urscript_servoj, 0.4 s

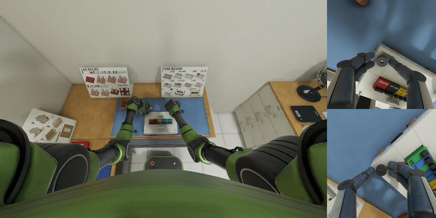R joints -23 11 68 -38 -63 -108, 536 -95 93, -2 0 -100, -80 60 2, 29, tips 0 -23 146, 12 23 147, -12 23 147. L joints -1 9 70 39 -66 105, 532 150 92, -2 1 -100, 43 -90 -2, 30, tips 0 24 145, 12 -23 146, -12 -23 147. Torso joints 841. Base. Head 0 63. Camera 97 1 1027, 45 0 -89, 0 -100 0
servoj([-0.3949, 0.1910, 1.1824, -0.6622, -1.0980, -1.8769]) # right
rq_move(196) # right
set_thumb([0.000, -0.023, 0.146]) # right
set_index([0.012, 0.023, 0.147]) # right
set_middle([-0.012, 0.023, 0.147]) # right
servoj([-0.0221, 0.1583, 1.2216, 0.6737, -1.1460, 1.8255]) # left
rq_move(194) # left
set_thumb([0.000, 0.024, 0.145]) # left
set_index([0.012, -0.023, 0.146]) # left
set_middle([-0.012, -0.023, 0.147]) # left
set_torso([0.841])
set_base([0.000, 0.000, 0.0000])
set_head([0.0006, 1.0984])

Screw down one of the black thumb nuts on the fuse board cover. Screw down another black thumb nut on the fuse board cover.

servoj([-0.3235, 0.1066, 1.2898, -0.3462, -0.7613, -2.5972]) # right
rq_move(229) # right
set_thumb([0.000, -0.012, 0.142]) # right
set_index([0.012, 0.014, 0.145]) # right
set_middle([-0.012, 0.015, 0.145]) # right
servoj([-0.0908, 0.0679, 1.3293, 0.4010, -0.7891, 2.4999]) # left
rq_move(217) # left
set_thumb([0.000, 0.017, 0.145]) # left
set_index([0.012, -0.018, 0.146]) # left
set_middle([-0.012, -0.017, 0.147]) # left
set_base([0.000, 0.000, 0.0001])
set_head([0.0017, 1.0975])
